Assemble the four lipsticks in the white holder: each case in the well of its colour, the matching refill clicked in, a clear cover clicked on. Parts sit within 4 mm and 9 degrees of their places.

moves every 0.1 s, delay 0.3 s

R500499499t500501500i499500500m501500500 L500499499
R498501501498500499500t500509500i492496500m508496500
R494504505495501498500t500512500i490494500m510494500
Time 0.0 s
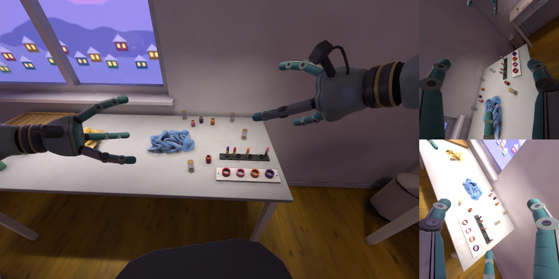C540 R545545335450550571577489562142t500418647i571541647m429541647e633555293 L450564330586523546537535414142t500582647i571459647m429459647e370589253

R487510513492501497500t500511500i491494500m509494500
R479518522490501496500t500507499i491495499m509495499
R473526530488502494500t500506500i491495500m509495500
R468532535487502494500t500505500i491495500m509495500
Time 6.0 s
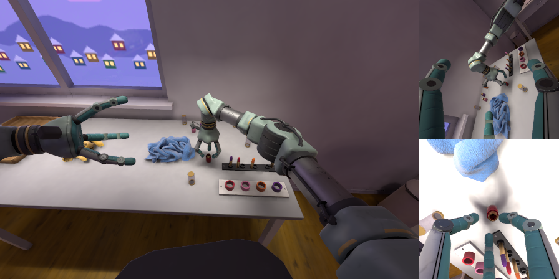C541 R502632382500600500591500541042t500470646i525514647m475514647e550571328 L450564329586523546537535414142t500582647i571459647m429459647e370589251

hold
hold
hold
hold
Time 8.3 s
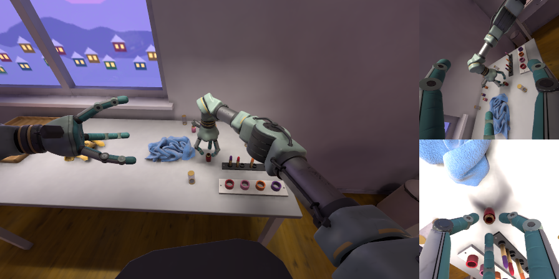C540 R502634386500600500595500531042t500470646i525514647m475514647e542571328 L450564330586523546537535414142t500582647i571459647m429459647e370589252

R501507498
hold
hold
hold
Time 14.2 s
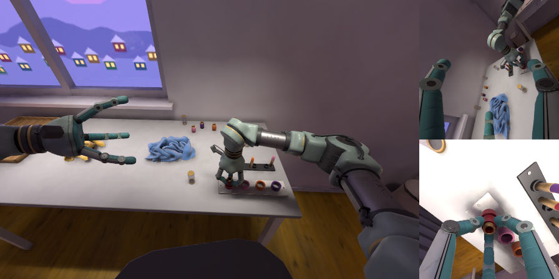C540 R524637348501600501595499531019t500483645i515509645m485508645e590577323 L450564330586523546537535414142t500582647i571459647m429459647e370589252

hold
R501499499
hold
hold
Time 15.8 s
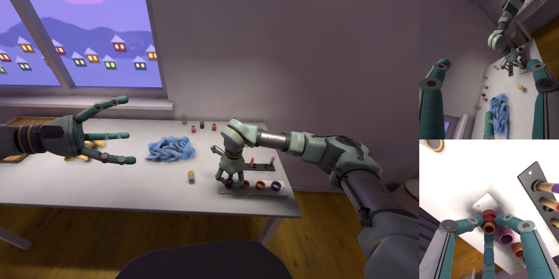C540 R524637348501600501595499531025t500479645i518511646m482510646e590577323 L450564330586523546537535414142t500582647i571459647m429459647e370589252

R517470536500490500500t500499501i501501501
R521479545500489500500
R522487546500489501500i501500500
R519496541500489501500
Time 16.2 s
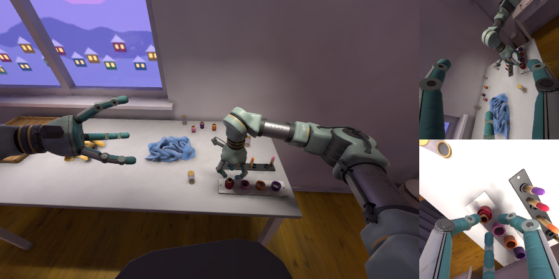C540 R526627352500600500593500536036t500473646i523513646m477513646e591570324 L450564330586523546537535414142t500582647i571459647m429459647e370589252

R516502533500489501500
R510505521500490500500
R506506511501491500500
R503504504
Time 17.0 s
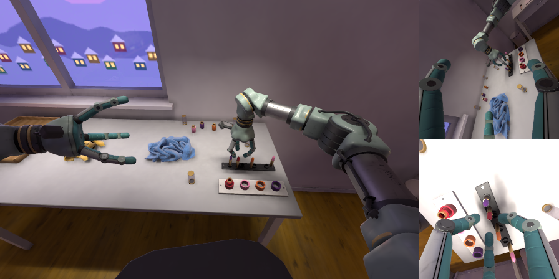C540 R536624375500600500581501558038t500473647i524514646m477513646e587563326 L450564330586523546537535414142t500582647i571459647m429459647e370589252

hold
hold
hold
hold
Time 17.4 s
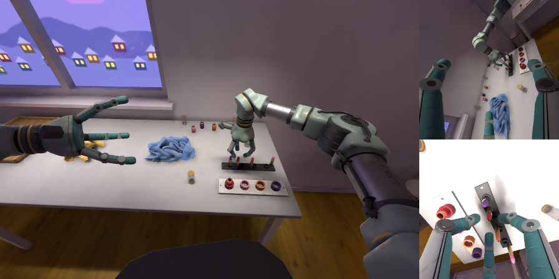C540 R536624375500600500581500558038t500473647i524514646m477513646e587563326 L450564330586523546537535414142t500582647i571459647m429459647e370589252

R501498498
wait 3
R501503498t500504500i497498500m503498500
R501507498t500504499i495497499m505497499
R501514498t500514495i483491493m517490493
R501518499t500503499i497498499m503498499
R501521499t500509497i490494495m510494495e495518500
R501521498t500494503i507504504m493504504
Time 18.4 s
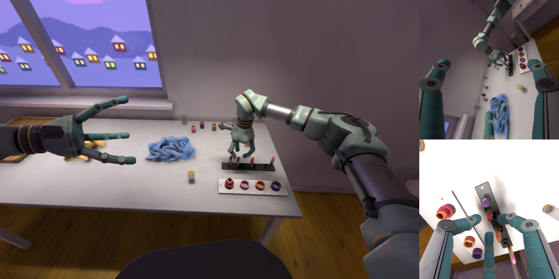C540 R536626375500600500581500558032t500476646i521512646m479512646e587564326 L450564330586523546537535414142t500582647i571459647m429459647e370589252

R501517498
R501513499
hold
hold
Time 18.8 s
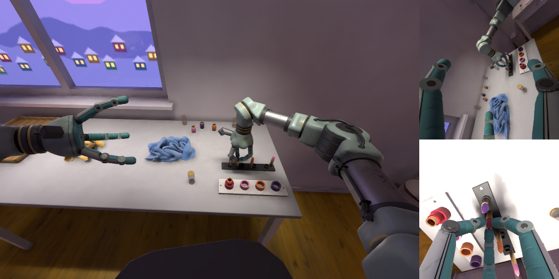C540 R536633375500600500581501558013t500484644i512507643m488507643e587570325 L450564330586523546537535414142t500582647i571459647m429459647e370589252

hold
hold
hold
hold
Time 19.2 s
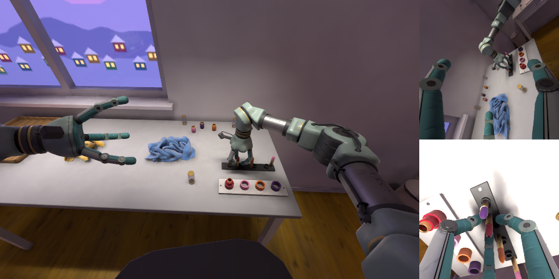C540 R536637375500600500581500558029t500477647i520511647m481511647e586572325 L450564330586523546537535414142t500582647i571459647m429459647e370589252

hold
hold
Rt500507500i494497500m506496500
Ri495497500m504498500
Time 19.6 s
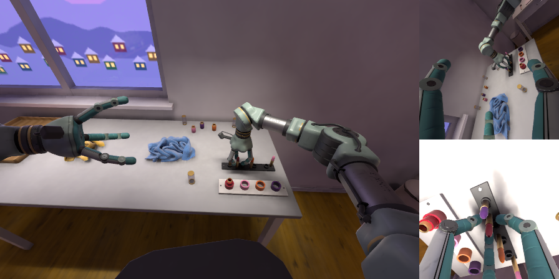C540 R536637375500600500581500559029t500477647i520511647m481511647e586572325 L450564330586523546537535414142t500582647i571459647m429459647e370589252

Rt500509496i488493494m512493494
R500498499500501500500t500503500i497498500m504498500
R500494499t500503501i498499501m503499501
R500488498t500505498i493496497m507496497
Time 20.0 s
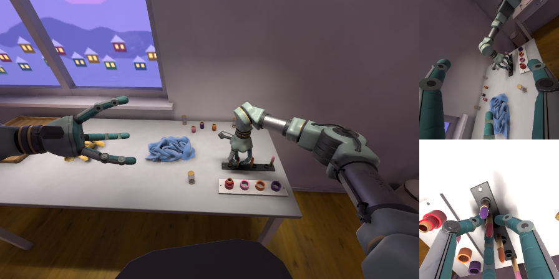C540 R536637375500600500581500558020t500482647i516509647m484509647e586572325 L450564330586523546537535414142t500582647i571459647m429459647e370589252

R498477493t500517489i478487484m522487483
R496468487t500525481i469482471m531482470
R490466474m530483473
R484470462t500525483i469483472m530483473
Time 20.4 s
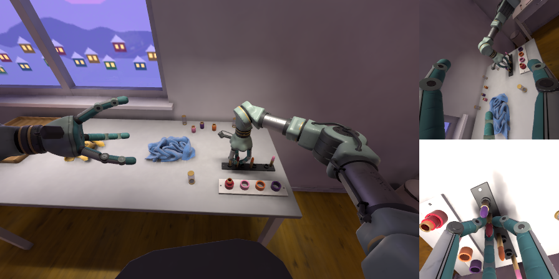C540 R536635375500600500582500558011t500486646i512507646m489507646e586571325 L450564330586523546537535414142t500582647i571459647m429459647e370589252

R480478454
R479486453
R482494458e499506500
R486500465
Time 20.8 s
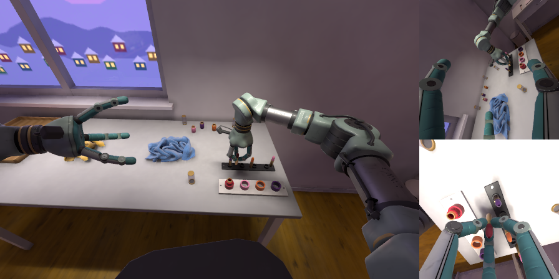C540 R532624367500600500582500558007t500488644i510506644m491505644e590565325 L450564330586523546537535414142t500582647i571459647m429459647e370589252

R491505477
R495507487
R498505494
hold
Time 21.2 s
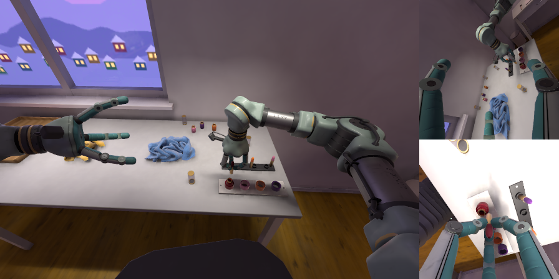C540 R525621351500600500582500558007t500488644i510506644m491505644e591565325 L450564330586523546537535414142t500582647i571459647m429459647e370589252

hold
hold
hold
hold
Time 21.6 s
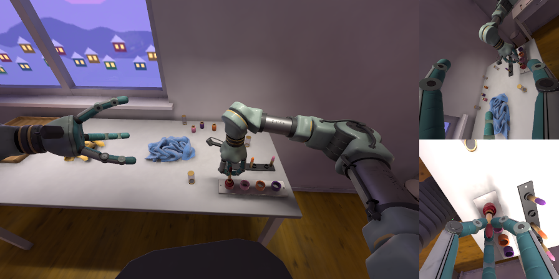C540 R524623348500600500582500558007t500488644i510506644m491505644e590567324 L450564330586523546537535414142t500582647i571459647m429459647e370589252

hold
R502499499
R503500499501500499500
R503502499
R502503499
R501504499
R501505499
R501505499
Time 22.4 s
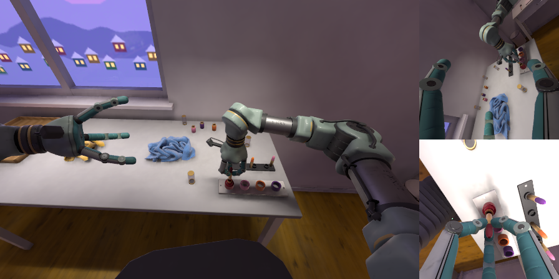C540 R524624348500600500582499558007t500488644i510506644m491505644e591567324 L450564330586523546537535414142t500582647i571459647m429459647e370589252

R501504499
R501504499
R501504499
R501504499
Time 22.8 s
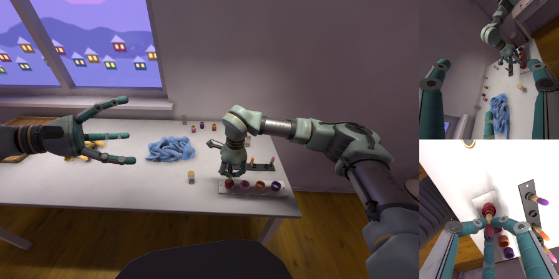C540 R524626348501600500582499558007t500488644i510506644m491505644e591568324 L450564330586523546537535414142t500582647i571459647m429459647e370589252

R501504499
R501503499
hold
R501500499501500500500t500524484i469482472m530484473
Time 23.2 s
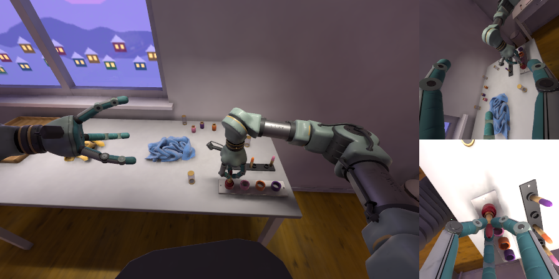C540 R524628348501600500582499558007t500488644i510506644m491505644e591569324 L450564330586523546537535414142t500582647i571459647m429459647e370589252

R501499499
hold
hold
R501503499
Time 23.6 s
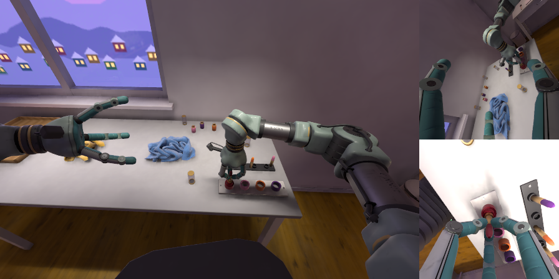C540 R524629348501600501582499558007t500488644i510506644m491505644e591570324 L450564330586523546537535414142t500582647i571459647m429459647e370589252

R501507499
R501511499
R500510499
R501509499
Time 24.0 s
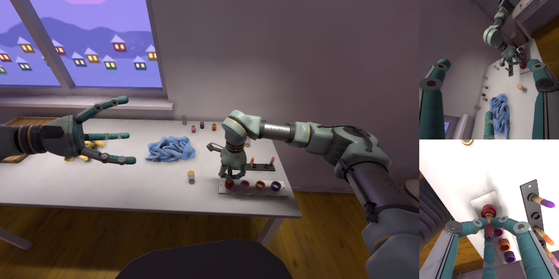C540 R524630348501600501582499558007t500488644i510506644m491505644e591570324 L450564330586523546537535414142t500582647i571459647m429459647e370589252

R501509499
Rt500524484m530482473
hold
hold
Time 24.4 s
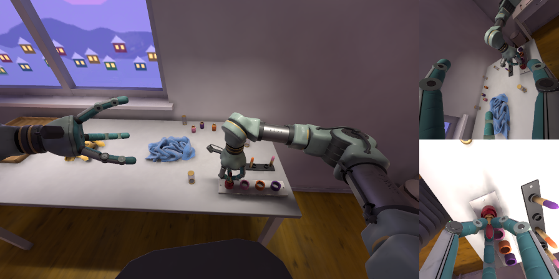C540 R524631349500600502582499558006t500489644i510506644m491505643e591572325 L450564330586523546537535414142t500582647i571459647m429459647e370590253

R501504499t500519488i475486481m524486481 L494499498500498500500
R501499499t500507497i491495495m509495495 L485499496500496500500
R501499499t500499500i501500500m500501500 L472499493500492500500
R501498499t500498500i501501500m499501500 L461498491500489500500
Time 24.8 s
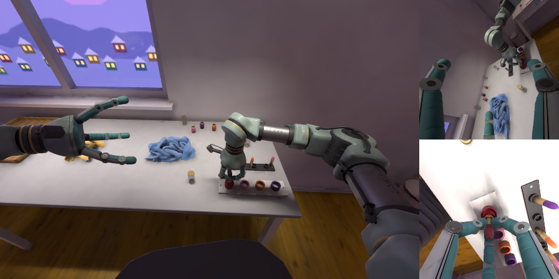C540 R524631349500600502582499558006t500488644i510506644m490505643e591572324 L450564331586523546537535414142t500582647i571459647m429459647e370590253

R501493498t500497500i502501500m498501500 L451498488500486500500
R501485498t500497500i503502500m497502500 L447498487500485500500
R499473499t500487501i512507501m487508501 L448499487500485501500
R495464500t500488502i512507502m488507502 L453499489500486501500
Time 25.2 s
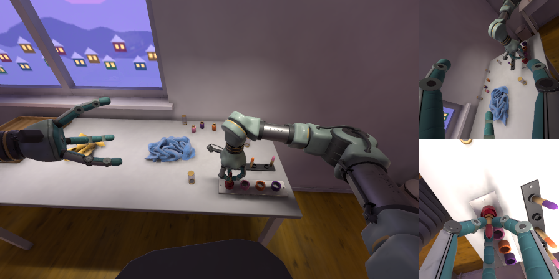C540 R524631348501600501582499558012t500486644i512507644m488506644e591571324 L438564328580523555547534418142t500582647i571459647m429459647e366587242

R481466503t500490502 L463499491500489500500
R465475506m496503501e463488513 L474499494500492500500
R449490508499500500500m498502501 L486499497
R442501509t500499500i501501500
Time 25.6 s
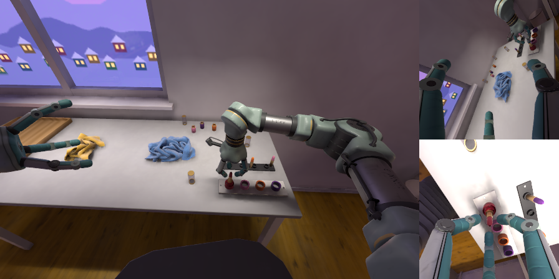C540 R523621348501600502582499558036t500474646i523513646m478513646e590566325 L419564324568523569561535428142t500582647i571459647m429459647e362580223

R440510509
R443516509m499500500
R451519507
R461520506500500501500
